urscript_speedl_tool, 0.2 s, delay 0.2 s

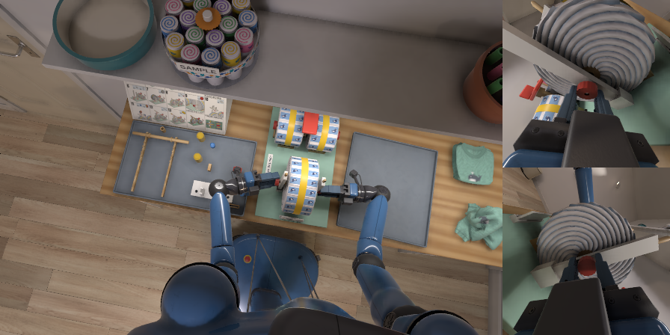R 272 1185 177, -100 -1 7, 2 -99 14, 34. L 93 1191 223, 96 18 20, -7 89 -45, 35. Base. Camera 1312, 0 98 22, 100 0 0

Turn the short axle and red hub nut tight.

speedl(in_tool([0.000, 0.000, 0.000, 0.00, 0.00, 0.00]), a=5) # right
rq_move(130) # right
speedl(in_tool([0.000, 0.000, 0.000, 0.00, 0.00, 0.00]), a=5) # left
rq_move(130) # left
set_base([0.000, 0.000, 0.00])
